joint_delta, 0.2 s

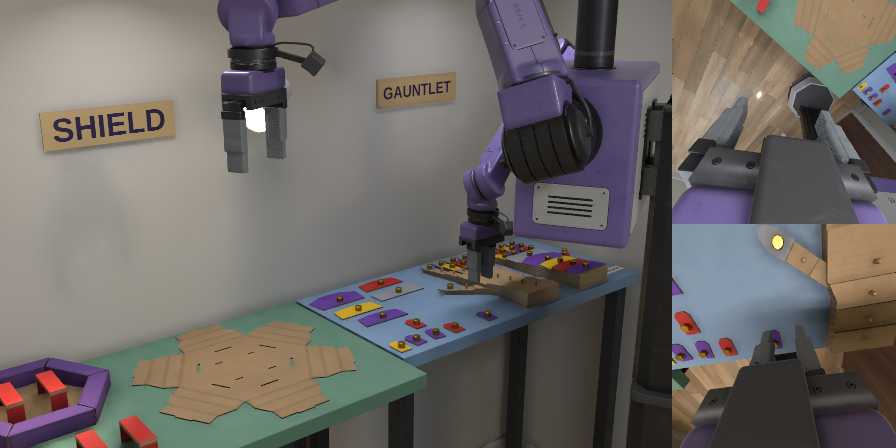R joints 121 66 13 132 -104 -56 111, 301 -302 80, 0 -1 -100, -46 -89 1, 30. L joints 161 -16 -35 102 49 -86 -14, 444 382 467, 0 0 -100, 0 -100 0, 94. Torso joints 833. Base. Camera -135 1314 687, 42 -86 -28, -90 -44 -2

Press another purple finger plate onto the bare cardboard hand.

R349414587515392509678500 B500500500
